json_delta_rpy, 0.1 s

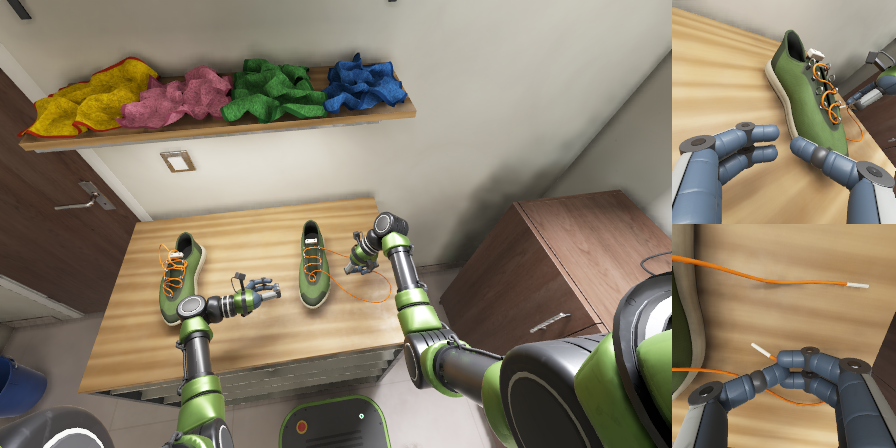R 530 -159 926, 2 2 -100, 23 -97 -1, 0, tips 0 -4 126, 12 2 129, -12 2 129. L 509 123 963, 58 -65 -50, -50 -76 41, 10, tips 0 15 130, 12 -13 130, -12 -13 131. Base. Camera 107 -11 1785, 59 -9 -80, -15 -99 0

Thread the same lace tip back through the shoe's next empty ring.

{"right": {"position": {"x": -0.2, "y": 6.0, "z": 23.4}, "rotation": {"roll": 0.9, "pitch": -1.2, "yaw": 0.8}}}
